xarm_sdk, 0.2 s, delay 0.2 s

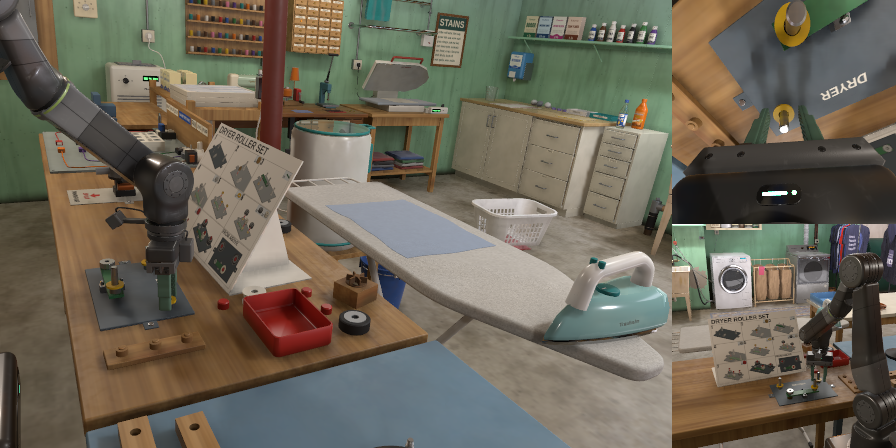R 420 48 26, 0 0 -100, 39 92 0, 41. Base. Camera 236 -830 501, 49 81 -34, 87 -49 9
arm.set_servo_cartesian([420.1, 48.1, 25.5, -179.8, 0.0, 156.8])
arm.set_gripper_position(314)
base.move(0.0, 0.0, 0.0)

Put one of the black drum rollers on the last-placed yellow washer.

arm.set_servo_cartesian([422.7, 47.1, 92.5, -179.9, 0.0, 156.8])
arm.set_gripper_position(584)
base.move(-0.2, -0.1, 0.0)
